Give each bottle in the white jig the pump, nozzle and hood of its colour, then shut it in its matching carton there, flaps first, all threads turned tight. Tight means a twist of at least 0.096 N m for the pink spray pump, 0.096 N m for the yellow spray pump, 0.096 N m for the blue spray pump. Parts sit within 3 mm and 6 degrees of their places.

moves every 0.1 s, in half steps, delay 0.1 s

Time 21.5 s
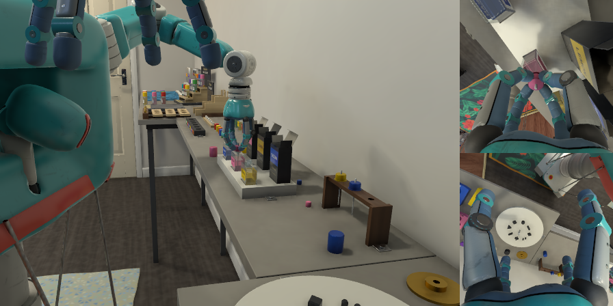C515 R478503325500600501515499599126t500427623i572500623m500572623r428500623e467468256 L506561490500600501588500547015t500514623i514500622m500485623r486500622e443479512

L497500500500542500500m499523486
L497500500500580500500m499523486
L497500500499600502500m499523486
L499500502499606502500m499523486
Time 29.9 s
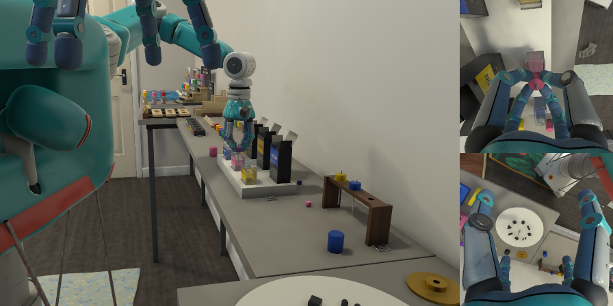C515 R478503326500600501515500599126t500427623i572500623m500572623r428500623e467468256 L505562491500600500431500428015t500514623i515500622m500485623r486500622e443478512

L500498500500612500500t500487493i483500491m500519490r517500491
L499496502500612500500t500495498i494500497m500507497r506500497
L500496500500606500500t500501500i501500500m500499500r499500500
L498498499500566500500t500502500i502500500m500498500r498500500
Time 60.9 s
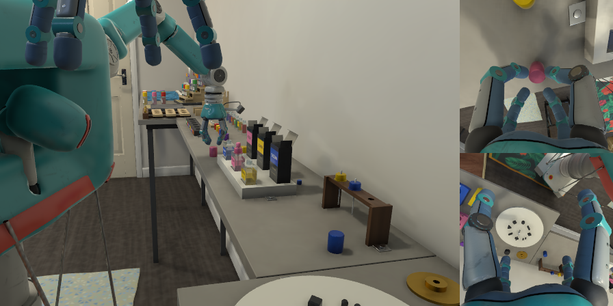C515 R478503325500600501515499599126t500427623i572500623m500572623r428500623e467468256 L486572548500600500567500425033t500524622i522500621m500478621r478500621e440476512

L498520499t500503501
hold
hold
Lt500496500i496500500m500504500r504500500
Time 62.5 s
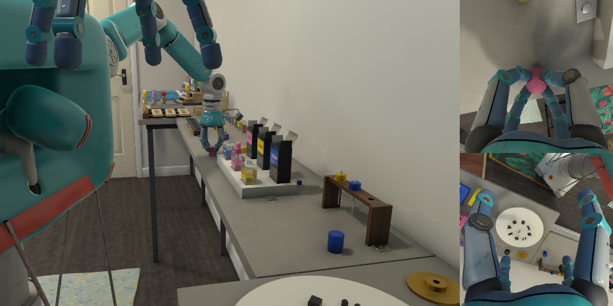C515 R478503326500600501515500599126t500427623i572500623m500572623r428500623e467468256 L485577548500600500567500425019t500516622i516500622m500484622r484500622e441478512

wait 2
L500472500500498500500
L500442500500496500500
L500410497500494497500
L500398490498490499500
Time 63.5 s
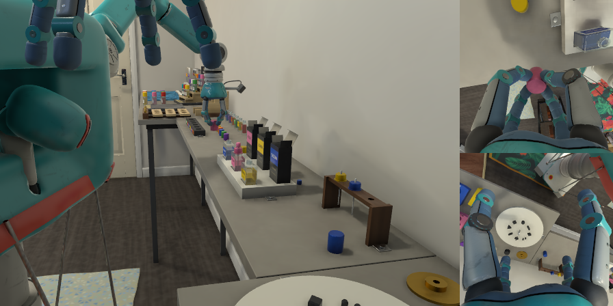C515 R478503326500600500515500599126t500427623i572500623m500572623r428500623e467468256 L488553541500600500573500432019t500516622i516500622m500484622r484500622e436462506

L534482399500490500500
L535482397499490502500e501488491
L535482397499488502500
L535482397500488500500
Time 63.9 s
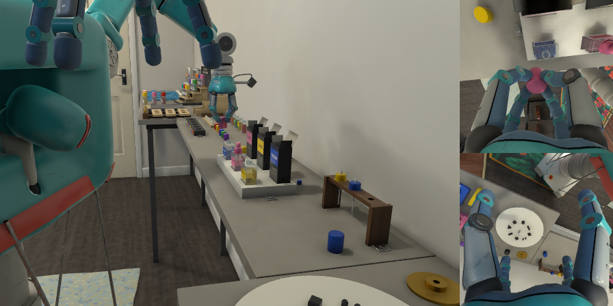C515 R478503325500600500515500599126t500427623i572500623m500572623r428500623e467468256 L495548520500600500578500437019t500516622i516500622m500484622r484500622e435457502

L534484399500490500500
L533482403500490500500
L526486423500492500500
L518490448
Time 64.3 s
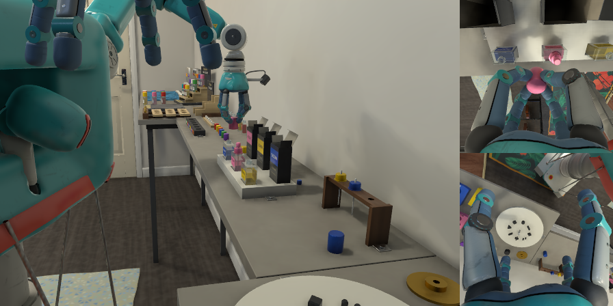C515 R478503325500600500515500599126t500427623i572500623m500572623r428500623e467468256 L503545498500600501582500443019t500516622i516500622m500484622r484500622e439457501

L508494476498498499500
L500496493498498499500
hold
hold
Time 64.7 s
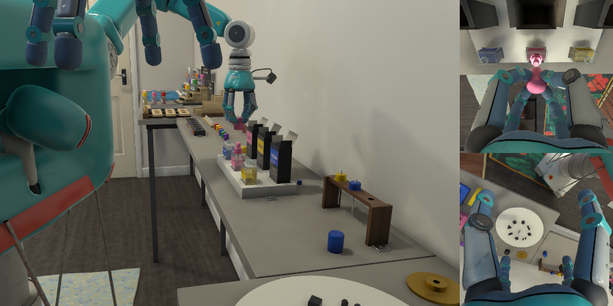C515 R478503326500600501515500599126t500427623i572500623m500572623r428500623e467468256 L506544491500600500584500445019t500516622i516500622m500484622r484500622e440459502

L500518500
L500538500
L500550500
L499550502
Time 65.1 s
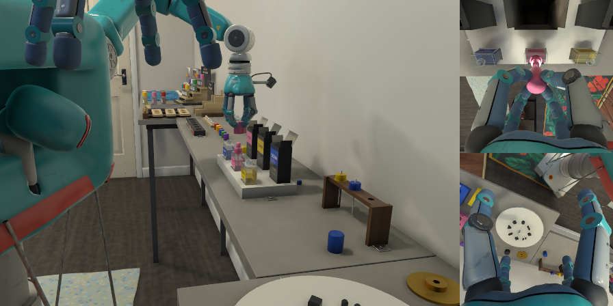C515 R478503325500600501515499599126t500427623i572500623m500572623r428500623e466468256 L506548491501600500584500445019t500516622i516500622m500484622r484500622e442461504

L497542500500500500500
L498530499
L500516500
hold
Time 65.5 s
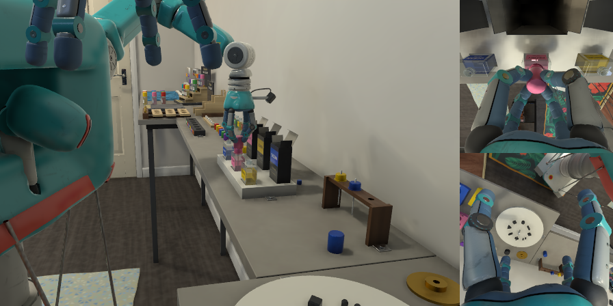C515 R478503326500600501515499599126t500427623i572500623m500572623r428500623e466468256 L506557491500600500584500445019t500516622i516500622m500484622r484500622e444468507

hold
Li459500461m500542458r541500461
hold
L497502500
L498506499
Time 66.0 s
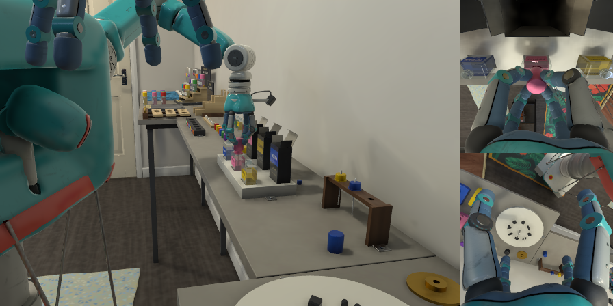C515 R478503326500600501515500599126t500427623i572500623m500572623r428500623e466468256 L506558491500600500584500445019t500516622i516500622m500484622r484500622e444469508

L498508499
L499508502
L499510502
L499514502
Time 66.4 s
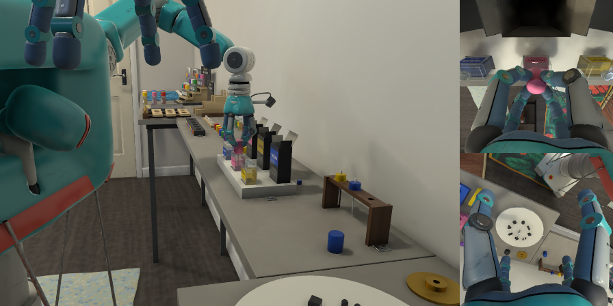C515 R478503325500600501515499599126t500427623i572500623m500572623r428500623e467468256 L506559490501600500584499445019t500516622i516500622m500484622r484500622e444470508

L499518502
L499522502
L499526502m500541460r541500461
L498530503
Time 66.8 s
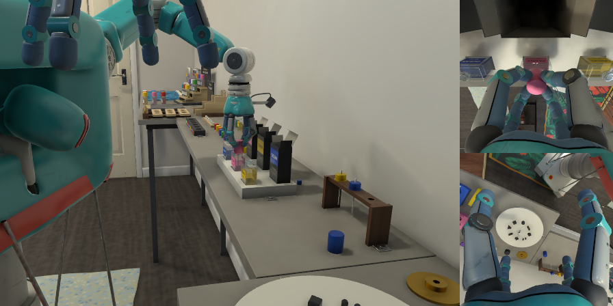C515 R477503325500600501515499599126t500427623i572500623m500572623r428500623e467468256 L506560490501600501584499445019t500516621i516500622m500484622r484500622e445472509

hold
L499528502
hold
hold
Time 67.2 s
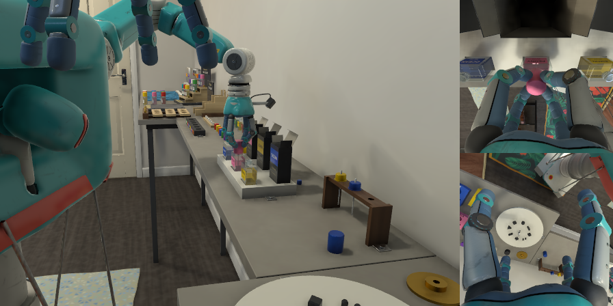C515 R477503325500600501515499599126t500427623i572500623m500572623r428500623e467468256 L506560490501600501584499445019t500515621i516500621m500484622r484500621e445472509

L499508502
L499484502
L499456502499500502500
L497424500
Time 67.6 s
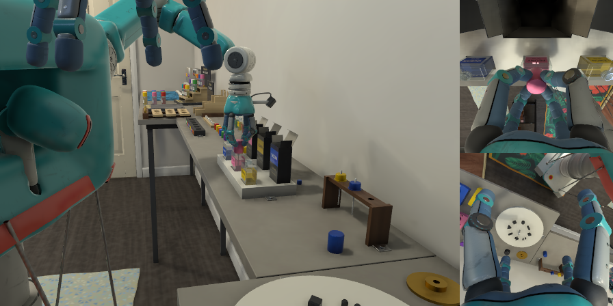C515 R478503326500600500515500599126t500427623i572500623m500572623r428500623e467468256 L506558491500600500584500445019t500516621i516500622m500484622r484500622e444470508

L496402499
L499394504
L510400524
L519412546
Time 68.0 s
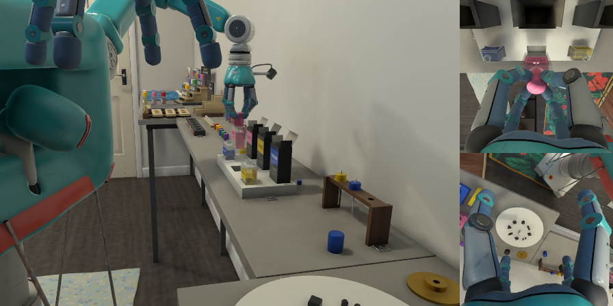C515 R478503326500600501515500599126t500427623i572500623m500572623r428500623e467468256 L506538492500600500584500445019t500516621i516500622m500484622r484500622e440458502

L528434570497500500500
L536454583
L536470583500502500500e528540523
L534474576e531546522
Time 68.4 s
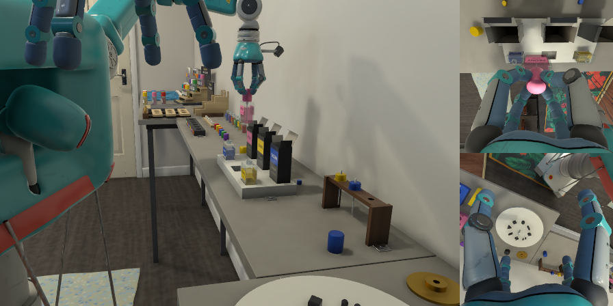C515 R478503326500600501515500599126t500427623i572500623m500572623r428500623e466468256 L513525507500600499584500446019t500516621i516500622m500484622r484500622e440460503

L528484567e532550521
L522508558e530530507
L517520542e527500490
L510510520501500498500e517488487
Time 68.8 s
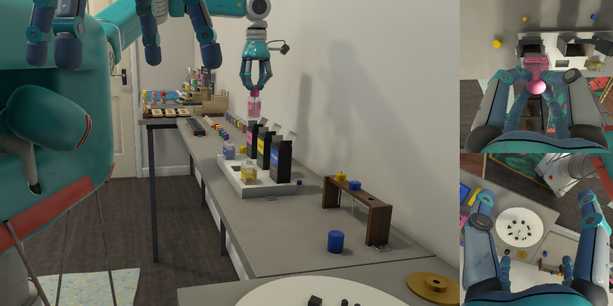C515 R478503326500600500515500599126t500427623i572500623m500572623r428500623e467468256 L518525521499600500584500445019t500516621i516500622m500484622r484500622e447468506

hold
hold
hold
L498498499
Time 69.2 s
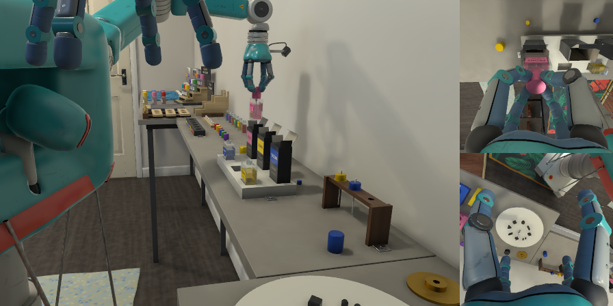C515 R478503326500600500515500599126t500427623i572500623m500572623r428500623e466468256 L519526522500600500584500445019t500516621i516500622m500484622r484500622e449467505

hold
L497502500
L498512503
L498520506500498500500
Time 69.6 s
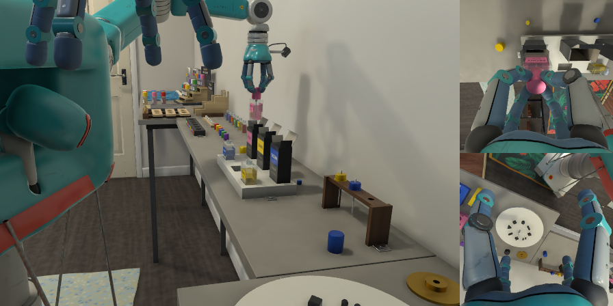C515 R478503326500600501515500599126t500427623i572500623m500572623r428500623e467468256 L519527522500600500584500445019t500516621i516500622m500484622r484500622e449467505

L498520503
L499516502
L498514499
L498510499
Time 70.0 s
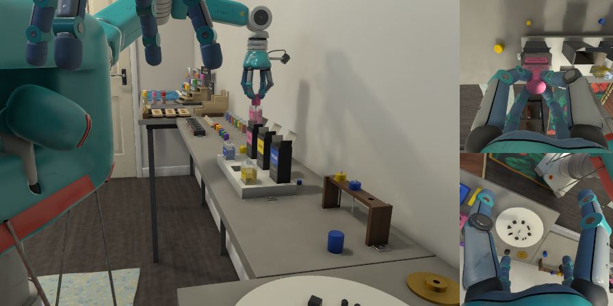C515 R478503326500600501515500599126t500427623i572500623m500572623r428500623e467468256 L519532523500600500584500446019t500516621i516500622m500484622r484500622e449468505

L500504500
hold
hold
hold
